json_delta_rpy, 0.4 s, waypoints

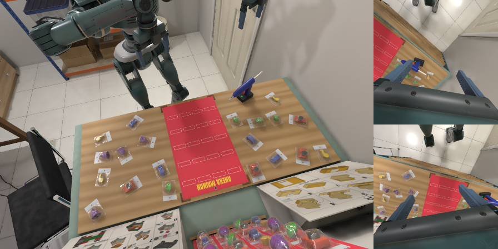R 393 -137 1161, 0 0 -100, 0 100 0, 110. L 520 294 1173, 0 0 -100, 0 100 0, 110. Base. Camera 953 -445 1661, -41 32 -86, 67 74 -5

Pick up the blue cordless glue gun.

{"right": {"position": {"x": 0.4, "y": 0.3, "z": -0.1}}, "left": {"position": {"x": 0.5, "y": -0.2, "z": -0.4}}, "base": {"forward": -3.5, "left": -23.6, "turn_left": 1.8}}
